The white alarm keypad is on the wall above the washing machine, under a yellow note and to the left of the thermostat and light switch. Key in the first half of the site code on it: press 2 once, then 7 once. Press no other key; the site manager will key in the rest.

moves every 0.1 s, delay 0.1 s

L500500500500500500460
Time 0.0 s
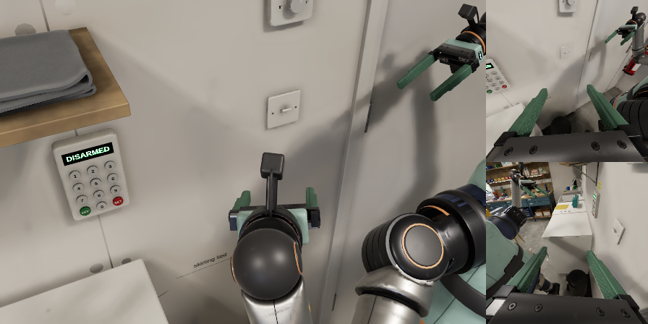C539 R587628463422539451455519587080e671665482 L511622379513544589599488492080e523660303

L495502502500499500460
L487505506501497501460
L477509510501494502460
L468514514501492503460
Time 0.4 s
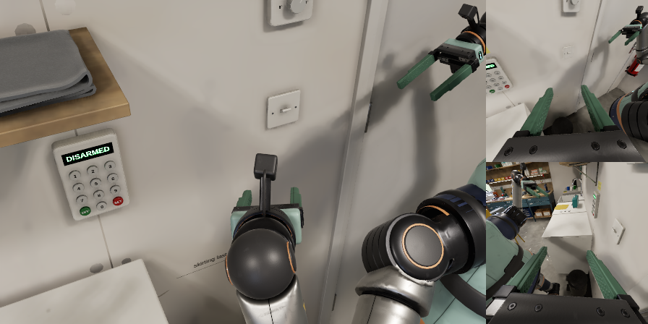C539 R587628463422539451455519587080e671665482 L505624382508543590599489497048e524661303

L460517516501490503460
L455519517502489503461
L452521517502489503500
L450522516502489504500e497505504
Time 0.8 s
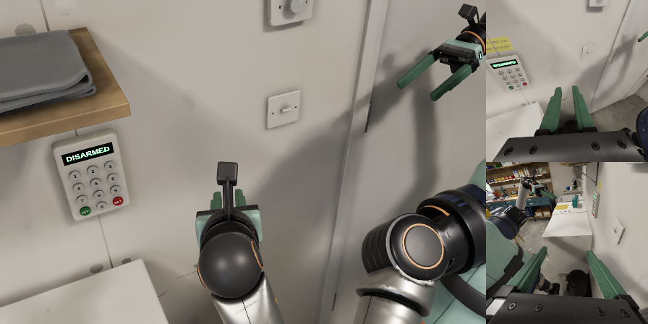C539 R587628463422539451455519587080e671665482 L487632390493541591599493511012e524662303

L451521516502489504500e494504505
L451520517502489503500e492500504
L452520517502490503500e490497504
L451520518501490503500e487496505
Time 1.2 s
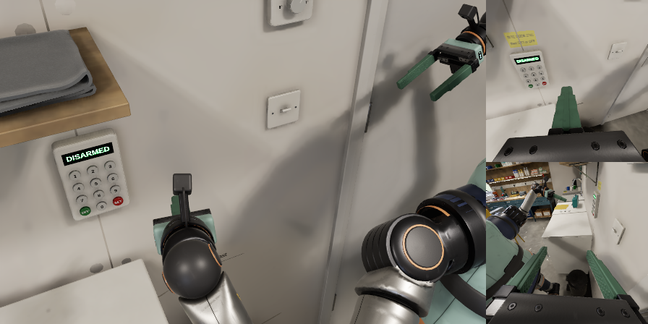C539 R587628463422539451455519587080e671665482 L466641397478538590597496525000e521663305

L453520519501491503500e484494507
L453519521502492502500e482493509
L453518524502492502500e478491512
L455516527501493502500e474487515
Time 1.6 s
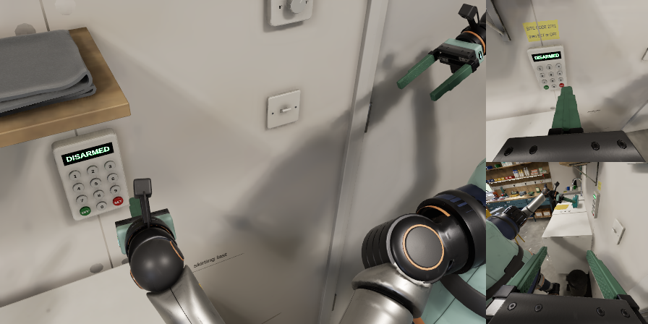C539 R587628463422539451455519587080e671665482 L446650407466535587593499537000e513659310

L461513528501495501500e474486516
L469509527501496501500e476486517
L478506523e480489516
L486502518
